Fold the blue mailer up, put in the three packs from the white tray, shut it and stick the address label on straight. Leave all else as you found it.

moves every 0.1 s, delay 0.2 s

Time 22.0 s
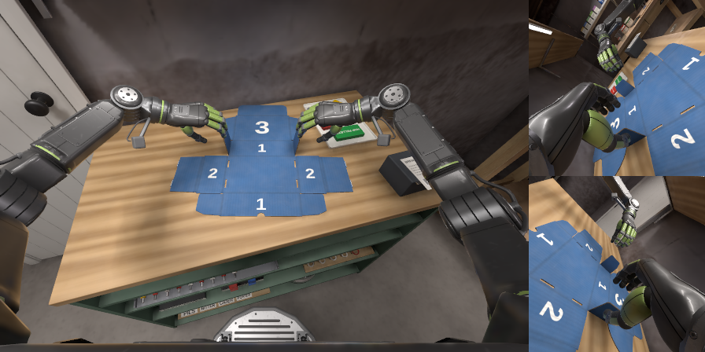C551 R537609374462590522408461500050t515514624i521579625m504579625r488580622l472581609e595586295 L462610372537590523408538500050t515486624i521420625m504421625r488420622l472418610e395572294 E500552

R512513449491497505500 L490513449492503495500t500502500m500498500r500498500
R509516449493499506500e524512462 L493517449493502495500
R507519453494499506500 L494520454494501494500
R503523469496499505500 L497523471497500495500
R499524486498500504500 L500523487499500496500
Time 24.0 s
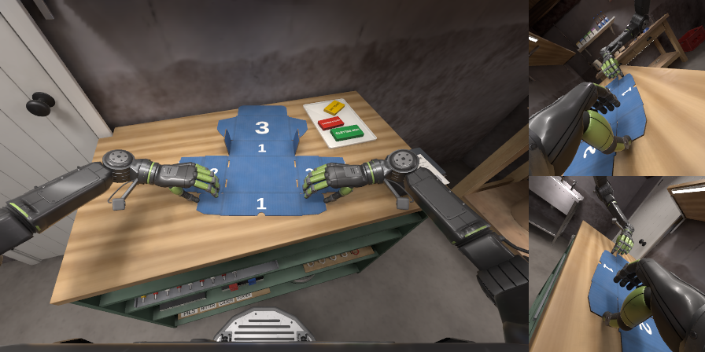C551 R538631338451587501413451500058t514509624i521582625m504582625r488582622l472584609e607599271 L459632337549587501413549500058t515491624i521419625m504418625r488418622l472415610e383582276 E500552

R496500499t501507500 L505500498
R497497499t501509500 L504497498t500491501
R497494498t501511500 L503494498t500490500
R496488498500500500500t501512500 L504489498500500500500t501488500
R494484497500500498500t500514500 L507484497500500503500t501486500
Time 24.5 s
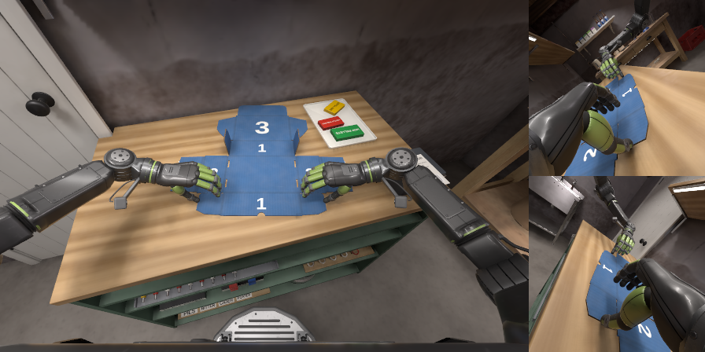C551 R537630337451587500413451500062t515505624i521582625m504582625r488582622l472584609e607599271 L460631337549587500413549500062t515495624i521419625m504418625r488418622l472415610e383581276 E500552

R490482498500500495500t501515500 L511482497500501505500t501484500
R486481498500500493500t501516499 L515481498499501507500t501483499
R481480498500499492500t501518499 L520480498499501508500t502481499
R476482498500499493500t501508500r500497500l500496500 L526482498500500507500t502493500r500504500l500504500
R471486498500499496500t501509500i500496500m500498500r500495500l500494500 L530487498500500504500t502491500i500504500m500502500r500506500l500507500
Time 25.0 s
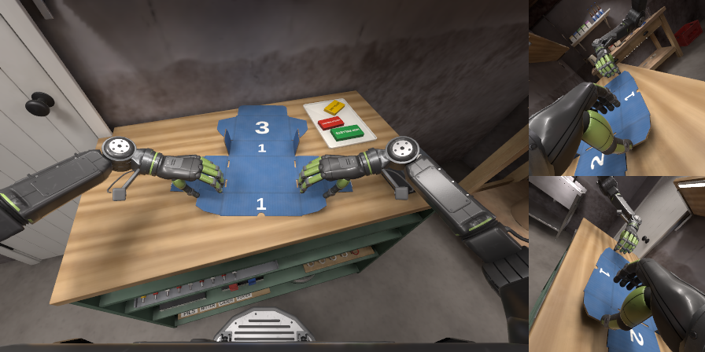C551 R534622337461592501408461501061t514506624i521582625m504582625r488582622l472584609e608594276 L464623337539592500408539500061t514495624i521419625m504418625r488418622l472415610e382575279 E500552

R470492499t501510500i500494500m500497500l500496500e489500515 L531493498499501501500t501489500i500506500m500504500r500504500l500504500e511497516
R470500499t501513500i500494500m500497500 L531501498499501498500i500506500
R471510498499500504500t501515500i500496500m500497500r500497500l500498500 L530510497499501496500t501484500r500503500l500502500
R475519499499500506500t501512499i500494499m500494499 L526521498499501494500t501485499i500505499m500504499
R481521500499500506500t502506500i500491499m500492499r500496500l500496500 L520524499499500493500t502494500i500509499m500508499r500505500l500505500
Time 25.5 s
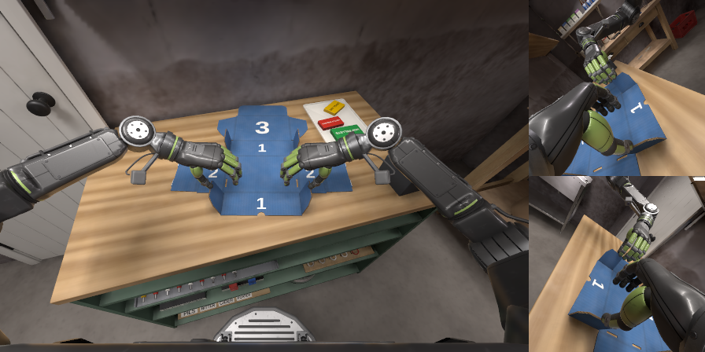C551 R519615338467594501406467500044t514518624i521576625m504579625r488577622l472579609e602594285 L478615338533594501406533500047t514486624i521425625m504422625r488423622l472421610e388573289 E500552

R490521498500500506500t501503500i500491499m500492499 L510522498500499494500t501498501i500510499m500509500r500503500
R498521497500500505500t500502500i500492499m500493500r500495500l500495500 L502521497501499495500t501499501i500509499m500508500r500504500l500505500
R502520497500500503500t501501500i500493499m500494500 L497521497t501499500i500506499m500506499
R503516499t501505499 L497517499500500498500t499507502i500495501m500499500
R503513499t499488504i500507502m500502501 L497513500t499510503m500497501
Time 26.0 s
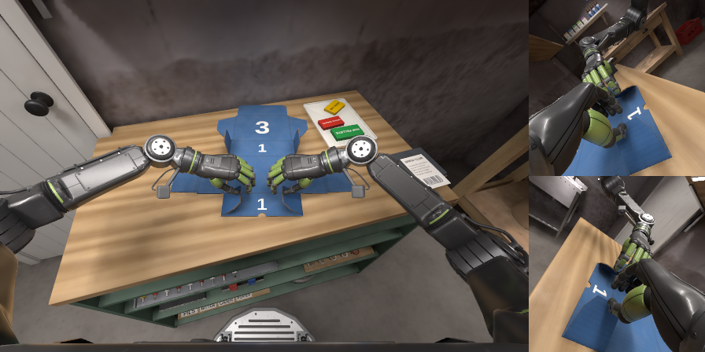C551 R512624337459591500409459500018t515533622i521565624m504569624r488572622l472574609e598600281 L485626336541591500409541500020t515469622i521436624m504432625r488428622l472426610e391581287 E500552

R503508499t499481504i500511502m500506501r500503500l501502500 L497508499t499514503i500492501m500495501r500498500l501497500
R505493499500500499500t499480503 L496493499500500502500t500511502e496492501
R508478499500500497500t499485501i500505500m500505500r500504500l500504500 L493479499500500503500t500512500i500495500m500495500r500496500l500495499e492482503
R510472499501500496500t500489500i500503500 L490471499500500503500t500509500
R512472499500500496500t500493500i500505500m500505500r500504500l500505500 L489471498500500503500i500495500m500495500r500496500l500496500
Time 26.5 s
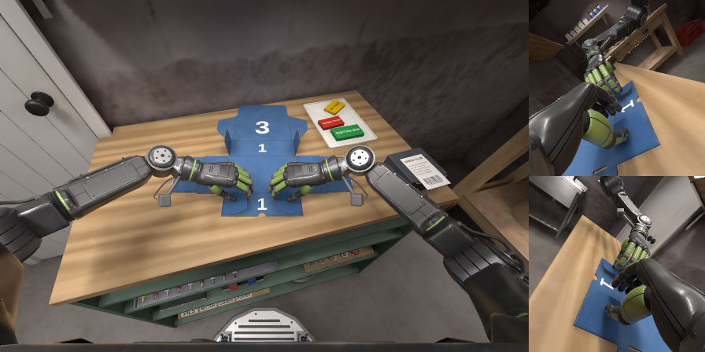C551 R515627337459591500409459500038t515518625i521571626m504571625r488572622l473574609e599600280 L483629336541591500409541500037t515481625i521429625m504429625r488428622l473426610e390580286 E500552

R516472499500500497500t500502499 L485472498500500504500t500498499
R520473500500500497500i500505500m500505500r500505500l500505500 L481472499500500504500t500498499i500496500m500496500r500495500l500496500
R527476504500500497500m500503500l500503500 L474475503
R534481509t500501500 L466480509500500501500r500498500
R540489516500500501500 L460489516500500499500
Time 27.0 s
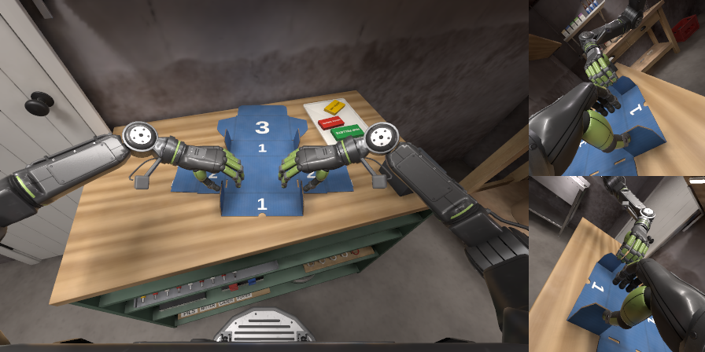C551 R522614337464593501407464500049t515513624i521577625m504577625r488577622l472580609e604593281 L475616336535594500406535500047t515485624i521423625m504423625r488423622l472420609e385573284 E500552

R543496521500500503500e507490501 L457495521500500497500e498497497
R545500524501500504500 L456500523501500496500e500499501
R544503524502500504500t500498500i500503500m500503500r500503500l500503500 L456502524503500496500t500503500i500497500m500497500r500497500l500497500e503502503
R541508524504501505500 L458507524505499495500e506507506
R539511525507503505500 L461511525507498495500e508508507
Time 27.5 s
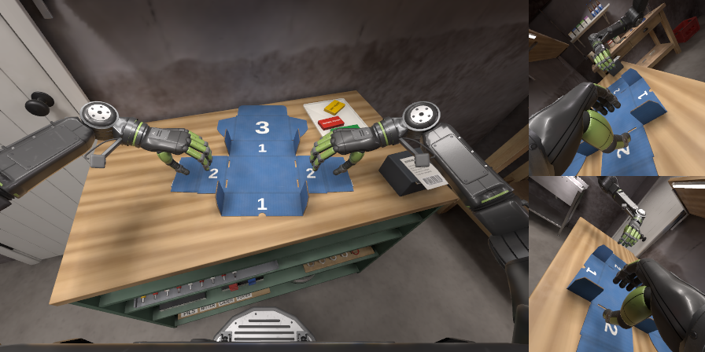C551 R544609347462593501407462500050t515514624i521579625m504579625r488580622l472581609e609587281 L453610346538593500407538500049t515485624i521422625m504421625r488421622l472419609e382570281 E500552

R537517526508503506500 L463517525508497495500e512511511
R533521524508502506500 L467521524508497494500e517512515
R521524516505502504500 L479523517506498495500
R508522508502501503500 L492522508503500497500
R502513502 L498513502501500499500
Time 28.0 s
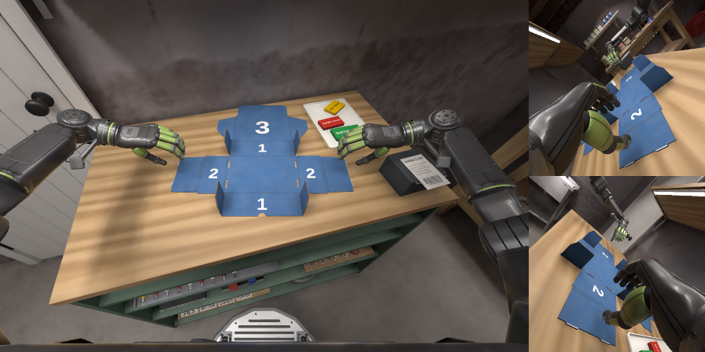C551 R566618362451586514413451498054t515512624i521582625m504582625r488582622l472584609e604587286 L431620361548586513413549502054t515488624i521419625m504418625r488418622l472416609e389576287 E500552

R500504499501500500500
hold
hold
R497512499 L506513498
R493523499499499499500 L512525498
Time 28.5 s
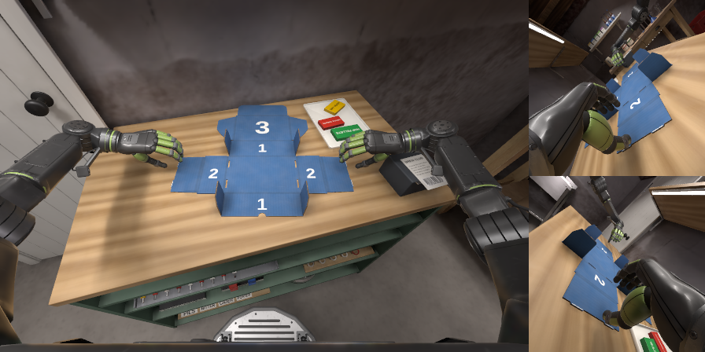C551 R567623363450585515414449498054t515512624i521582625m504582625r488582622l472584609e602588287 L431625363550585514414550503054t515488624i521419625m504418625r488418622l472416609e391578288 E500552

R491519499 L512521498500499500500
R492508499 L508508499
R494503498 L506502498
R494502498t501499500 L506501497
R492502498t501498500 L508501498t501501501
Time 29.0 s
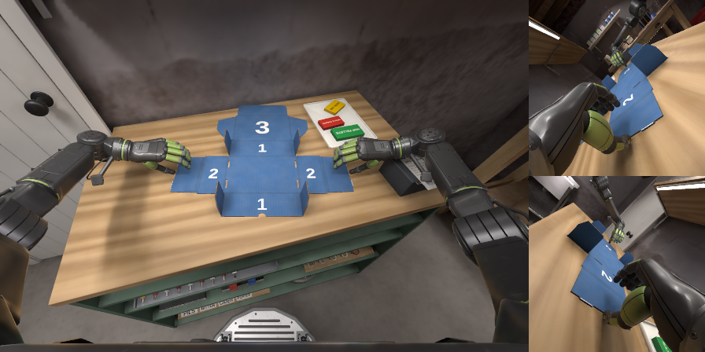C551 R564631363450586514413450497054t514513624i521582625m504582625r488582622l472584609e599590288 L435632362550585515414550502054t515488624i521419625m504418625r488418622l472416609e393582288 E500552

R491501499t502498500 L509501499
R492501499 L508501500
R493501499500500501500t503502501 L507501500
R495500499 L506501500499501499500t502495500
R496499499t503506501 L504499499t502493500
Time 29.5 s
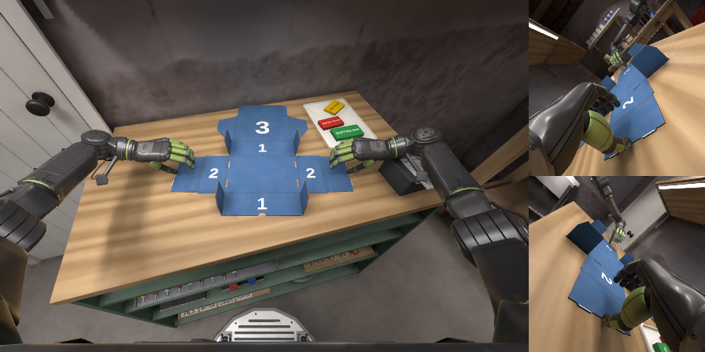C551 R561630364451586515413451497059t513508624i521582625m504582625r488582622l472584609e599591289 L437632363549586516413549502059t514492624i521419625m504418625r488418622l472416609e393582289 E500552

R497496499t503508501 L504496498t502492500
R497492498t502510500 L504491498t502490500
R496486497500500500500t502511500 L505486498500500501500t502489500
R493483497500500497500t501513500 L507482498500500503500t501487500
R489480498500500495500t501514500 L512480498500500505500t501486500e493486500
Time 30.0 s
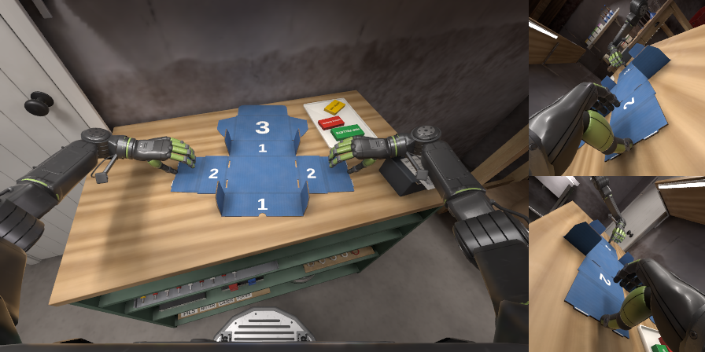C551 R561629363451586515413451498062t516504625i521582625m504582625r488582622l472584609e600591287 L438630362549586515413549502061t515494624i521419625m504418625r488418622l472416609e392581287 E500552

R485479499500501493500t501516499 L516479498499499507500t501485499
R482482499499501493500t501517499 L518482499499499507500t502484499
R482487499499500495500t501518499e502492503 L518488499499500505500t503483499
R485492499500500498500t502518499e500496503 L516491499499500502500t503483499
R490496499t502519498 L511496499t503482499
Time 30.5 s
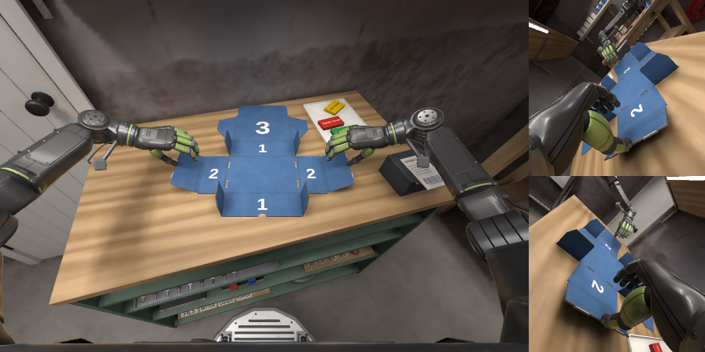C551 R556619364464592515407463500060t515506624i521582625m504582625r488582622l472584609e604587287 L443621363536592515407537500059t514493624i521419625m504418625r488418622l472416609e388573287 E500552

R502503499t502519498 L497503499t504482499
R516510499 L483510499500501497500
R527519500500499506500 L473518499501501493500
R531523500500498511500 L469523499501501490500
R522524499501498513500t500493501 L478524499501502488500t499507501
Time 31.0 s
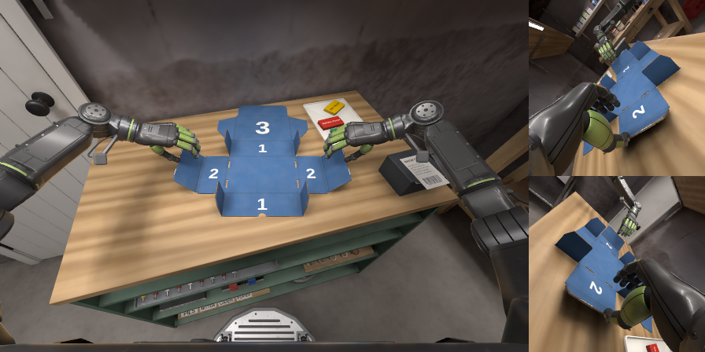C551 R559620364465592515407464499045t516521623i521582625m504582625r488582622l472584609e604587287 L440621363536592515407537500045t516479624i521419625m504418625r488418622l472416609e388575287 E500552

R508521498501499513500t499488502 L492522498501502487500t498512501
R501513498500499508500t499488501 L500514498501501492500t498511501
Lt499506500
Lt499503500
hold
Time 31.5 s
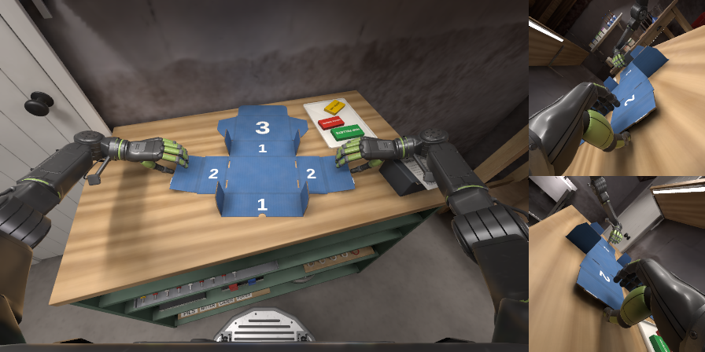C551 R566630363447584514415447497053t515514624i521582625m504582625r488582622l472584609e598590290 L433632362553584515415553503053t516486624i521419625m504418625r488418622l472416609e395582289 E500552

R500499498
hold
R495499498 L505499499500500499500
R487499497501500502500 L514499499500501498500
R480499497501501503500 L522498499500501498500
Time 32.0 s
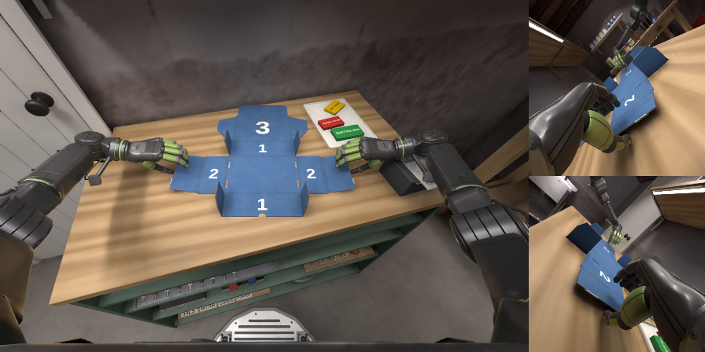C551 R566630364447584514415447497054t515512624i521582625m504582625r488582622l472584609e598590290 L433632363553584515415553503055t515488624i521419625m504418625r488418622l472416609e395582290 E500552

R474499498500500503500 L527497499500500498500
R474491499 L526491498500500498500
R477479499t500500501e502500498 L522480498
R480469498500501498500e509495497 L520469499500500502500
R479464498500501495500 L522463499499499506500t500499500
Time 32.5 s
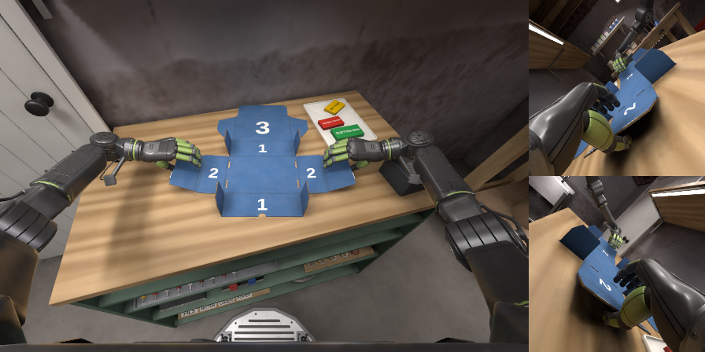C551 R553628363444582514417444497055t515512624i521582625m504582625r488582622l472584609e597594287 L446629362556582514417556503055t515489624i521419625m504418625r488418622l472416609e394584288 E500552

R474464498500501491500 L527464498499499509500
R468467499500501488500 L532468499499499512500
R463474499499502487500t500504500 L537474500499498513500t501496500
R460480500499502487500 L540480500499498513500
R479486500500502490500i500498500m500499500r500494500l500494500 L521486499500499510500t501495500i500502500m500501500r500506500l500506500
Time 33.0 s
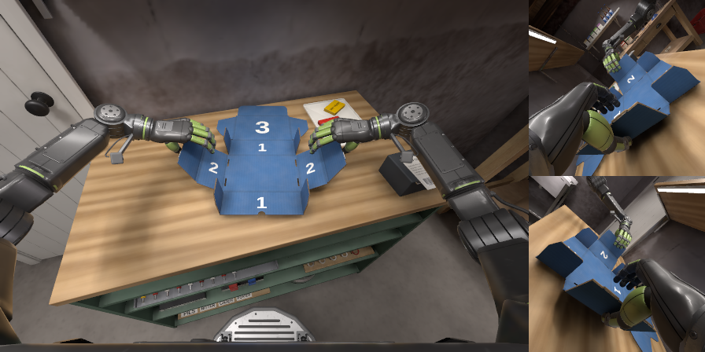C551 R541612363456589515410456498058t515509625i521582625m504582625r488582622l472584609e600589289 L458613363544589514410544502057t515491624i521419625m504418625r488418622l472416609e391576289 E500552

R515490499t501514499i500492500m500496500 L486490498t501488499i500506500m500503500
R541491498t501522497i499488499m500494499 L460491497t501480497i500510499m500505499e486492489
R547487498t502530493i499485497m500492498 L454486497t502472494i500514498m500507499e486490489
R536487498t499495500i500503500m500499500r500501500l500501500 L464486498t501481496i500509499
R517493499t499483502r500501500 L483493499t498515503i500494501m500500501r500499500l500499500
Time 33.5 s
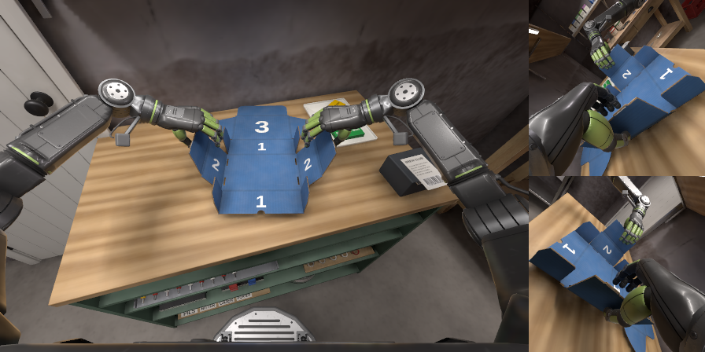C551 R540605363470594515405469501039t516522624i521574625m504578625r488577622l472579609e602584291 L459606362531594515405531500041t516479624i521425625m504421625r488423622l472421609e390569290 E500552

Lt498523505i500490502
Rt500494501 Lt499518503
Lt500505500
hold
Rt500501500
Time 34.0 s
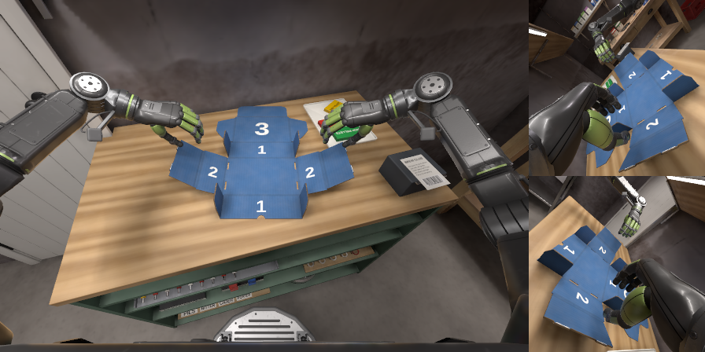C551 R550602363469594515405469501046t515515624i521577625m504577625r488577622l472580609e605582289 L449603363531594515405531500045t515483625i521424625m504424625r488423622l472421609e387567288 E500552

hold
hold
R486502513501499495500t500501500r500498500l500498500 L521505494501501501500t500498500i500501500r500503500l500503500
R472505527501498489500t500506499i500497500m500499500r500496500l500496500 L542510490501502503500t500493499i500504499m500502499r500505500l500505500
R467506532501498487500t500504500i500496500m500496500 L549513490502502503500t500495500i500505500m500505500
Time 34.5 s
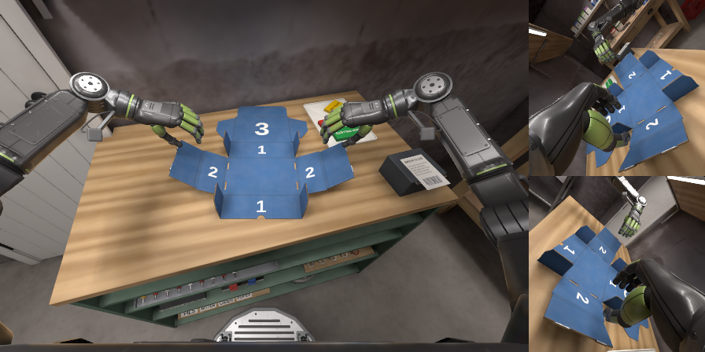C551 R549602364470594515405470501045t515517624i521577625m504577625r488577622l472580609e605582290 L450603363531594515405531500045t515484624i521423626m504424625r488423622l472421609e387567289 E500552

R468508532502499487500t500510499i500495500m500497500 L549512490502502501500t500493499i500504500m500502500r500504500l500504500e513505512
R470512531502500486500t500500501i500499500m500498500 L550512489501502498500t501484497i500508499m500504500r500503500e515508512
R473514529501502485500t500507499i500496500m500498500r500497500l500497500 L551511489501502495500t500497500i500505500m500505500r500504500l500504500e519514512
R479513523501502488500t500499500i500498500m500497500 L551512490501502493500t500501501e521517511
R486510517501501491500t500506499i500496500m500499500 L551513491501501493500t500503501i500499500m499500500e523518511
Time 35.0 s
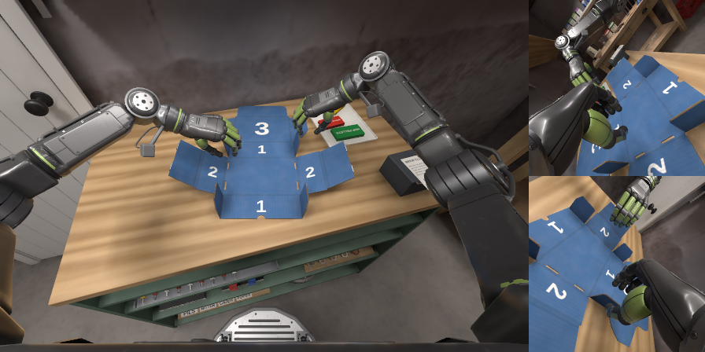C551 R533608382494599516400494499034t515523624i521573625m504574625r488574622l472576609e585573306 L478610357531594516405531505024t516470623i521432625m504428625r488429622l472427609e393571293 E500552

R493505508501501495500t500497500i501500500m500498500 L551513491500501493500t500492498i500504499m500501499e526520510
R498500501i500501500 L549512491500501492500t500498500i500502500m500501500r500504500l501503500e527519509
Ri500501500 L541509492500501493500t501490498i500506499m500504500
L529506494500501496500t500503502i500501501
L515503496501500498500t500498500i500501500m500501500l500501500
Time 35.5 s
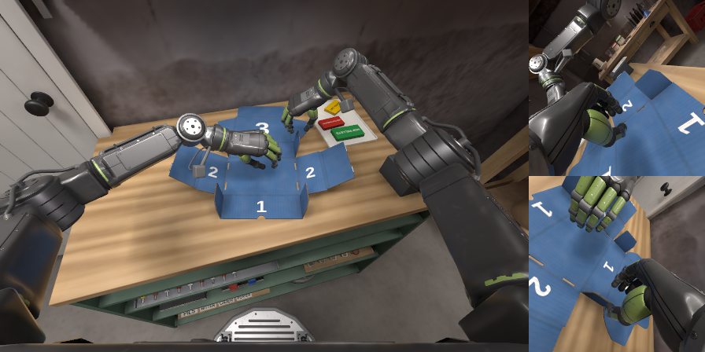C551 R528612389505598517400505501031t515524624i521570625m504570625r488571622l472573609e570568312 L505617352544588515410544507020t515468623i521435625m504432625r488434622l472431609e406580299 E500552

Lt501488496i500507498m500503499
Lt499503501i500499501m500501501
Lt499507502i500497501m500501501
hold
hold
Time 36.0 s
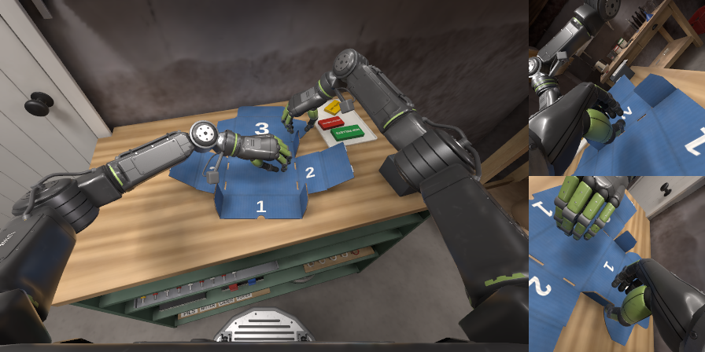C551 R528612389505598517400505501032t515523624i521570625m504570625r488571622l472573609e571568312 L511619351547587516412546508012t515464623i521439625m504436625r488436622l473433609e410584300 E500552

hold
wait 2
R501508497t500502500i500499500r500497500l500497500 L500520499500501500500
R501518497501500500500t501510499i500494499m500498500r500495500l500495500 L501540498
R501521498t500503500i500495500m500496500 L501538498
R500518499t500502501r500495500l501495500 L500525499e508512496
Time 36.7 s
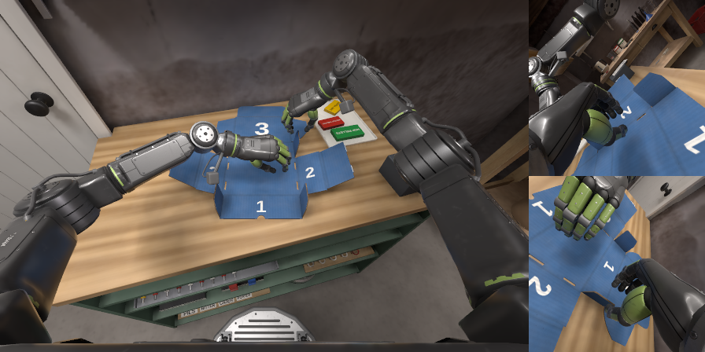C551 R529614388505598517400505501032t515523624i521570625m504570625r488570622l472572609e571569312 L511622351547587515412546508019t515470624i521436625m504436626r488436622l473433609e411586299 E500552

R499517498t499501501i500497500m500496500 L500518498e506507498
R500514498i500497500m500496500 L500514498
R501509499t500503499i500498500m500499500l500499500 L501513498t501505501
Rt501512496i500494498m500498499 Lt502510503
R501500500t500504499i500499500m500499500 Lt503513504
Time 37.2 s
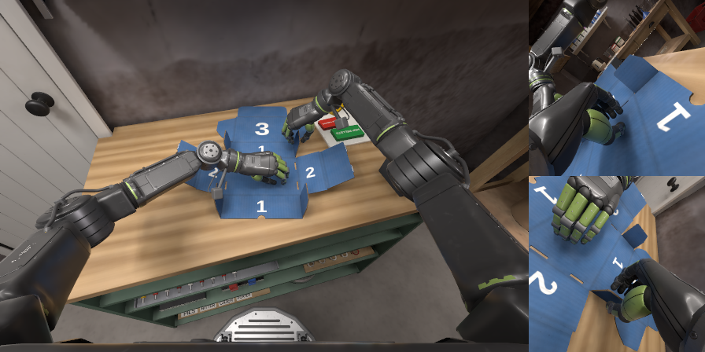C551 R529624389505598518400505500019t515529624i521563625m504565625r488563622l473565609e569573312 L511635351547587516412547508012t514463622i521436625m504436626r488436622l473433609e415592297 E500552

Rt501508498i500496499m500498500r500496500l500496500 L503509498t503516504
Rt499498502i500499501m500497501r500495500l500495500 Lt503517505
Ri500498501m500496501r500495500l500495500 Lt503519505
Rt499498502i500498501m500496500r500495500l500495500 Lt503521505
Rt500502501i500496500m500495500r500495500l500495500 Lt503522504
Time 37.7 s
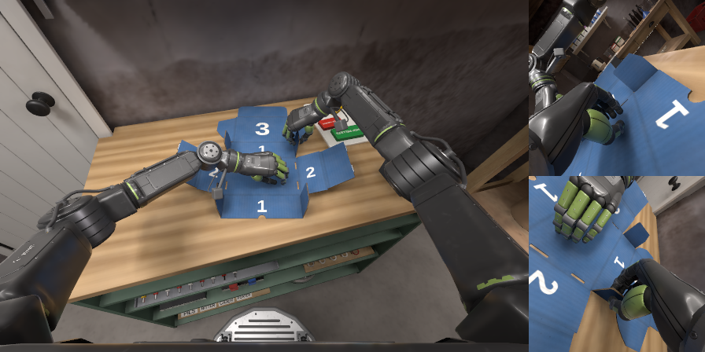C551 R529625389505598518400505501008t515536623i521559625m504561625r488559622l473561609e569573312 L511635352547587516412547508011t514462622i521436625m504436626r488436622l473433609e415592297 E500552

Rt500504500i500495500m500495500r500495500l500495500 Lt503523504
Rt500505500i500495500m500495500r500495500l500496500 Lt504524504
Rt500505500i500495500m500495500 Lt504525504
Rt501507498i500496499m500498499r500498499l500497500 Lt504526504
Rt502520491i499491495m500496497r500497498 Lt504527504
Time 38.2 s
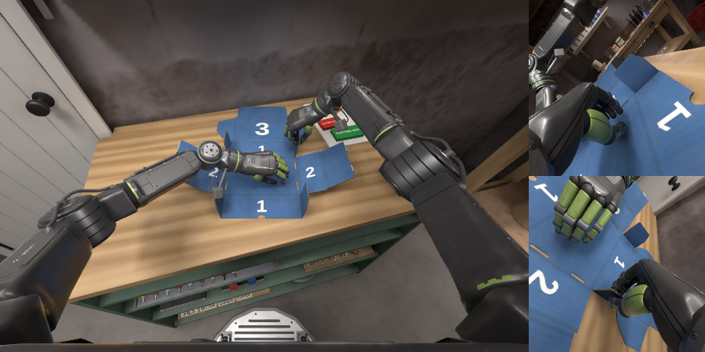C551 R529625389505598518400505501001t515538625i521554626m504554625r488553622l472554609e568573312 L511635352547587516412547508013t515464623i521436625m504436626r488436622l473433609e415592298 E500552

Rt504531484i498485492m500494495r501495498 Lt504528504
Rt504532484i498484492m500493496 Lt504529503
Ri500483492m501492496r501495498l500499500 Lt504530503
Rr501494497
R501499500500501500500 Lt504531502
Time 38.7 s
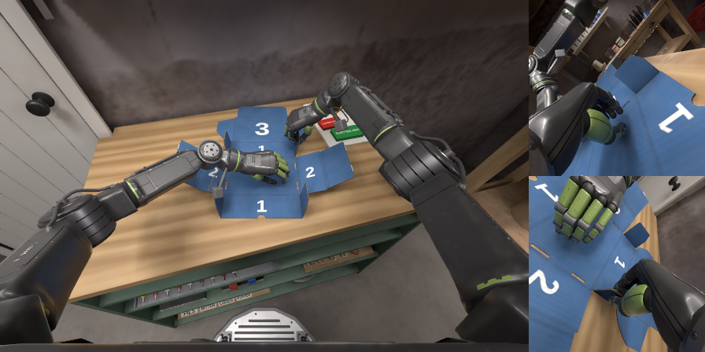C551 R529625389505598518400505500000t515540624i517553625m503553624r488552622l472551609e568573312 L511634352548587516412547508015t515466624i521436625m504436626r488436622l473433609e415592298 E500552

R500499499t503531484r500495498
Lt504532502
hold
Lt504532502
Rm500493497r501494497
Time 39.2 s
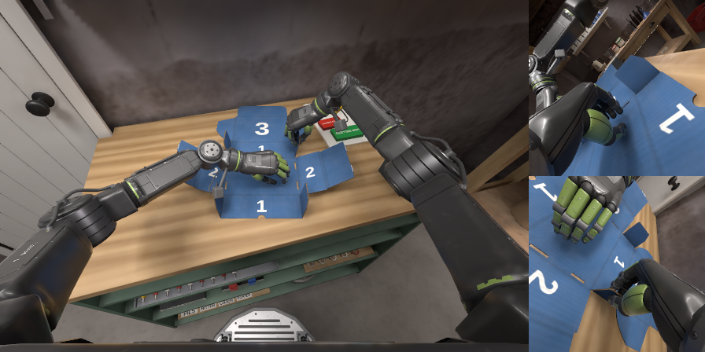C551 R529625389505598518400505501000t516540624i524552625m504552625r487551622l472550609e568573312 L512634352548586516412547509017t515468623i521436625m504436626r488436622l473433609e415592298 E500552

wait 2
R501499497504500500500 Lt505532502
R501498494508500500500
R501498490513500500500e536517484
R500498487517501500500 Lt505533502
R500499485518501500500
R500500485517500500500
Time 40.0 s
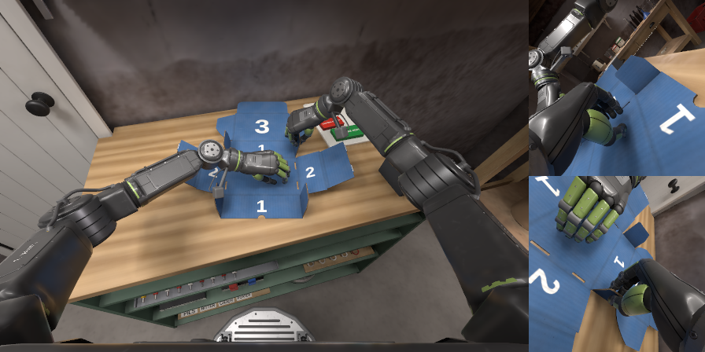C551 R529625387505595529400505501000t516540624i524552625m504552625r487551622l472550609e578578308 L512634352548586516412547509017t515468623i521436625m504436626r488436622l473433609e415592298 E500552

R499501484515500500500
R499503482511500500500
R499504480506500500500
R499507478501500500500
R499510478
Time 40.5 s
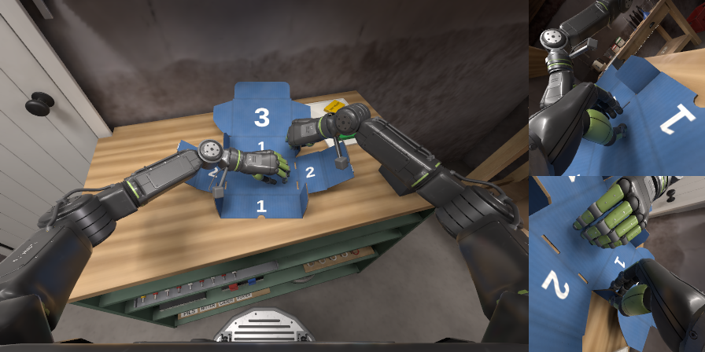C551 R528623381506581558400505503000t515540624i524552625m504552625r487551621l472550609e595587295 L512634352548586516412547509018t516468623i521436625m504436626r488436622l473433609e415592298 E500552

R499512479t507532483i495483492r502494497 Lt503533501
R500515480498499501500m500494497l501498499
R500517482498499502500t510533483
R501520484497499502500t511533483r501496498 Lt503533502
R501521487497498503500 L496512498
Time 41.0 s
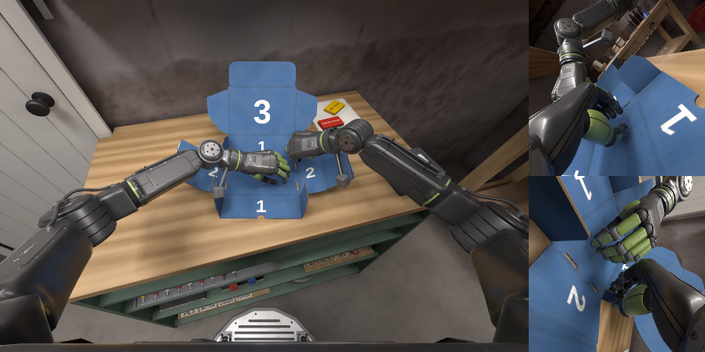C551 R528626373504580559400504502000t510539624i523551625m504552624r488551621l472551609e599589290 L512634352548586516412547509018t516469623i521436625m504436626r488436622l473433609e415592298 E500552

R501517491t513534483m501495498l499498499 L494500497500500502500
L489486497501499503500t501521503i500499500m500499500r500498500l500499500
L477477497503498506500t501513502i500498500m500497500
L466471495506498509500i500497500m500496500r500497500l500497500e465468497
Rt513534482i496483491r500497499 L460468493508497511500t499489499
